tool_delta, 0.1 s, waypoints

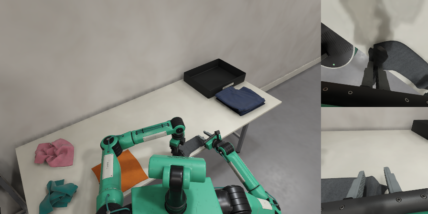R 244 1122 1014, -53 25 81, 80 -16 58, 41. L 65 1081 861, 0 100 0, 47 0 88, 7. Base. Camera 2039, -2 65 76, 100 3 0

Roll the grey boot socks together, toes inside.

R493491503497525516500 L500500500500500499499 B500500501
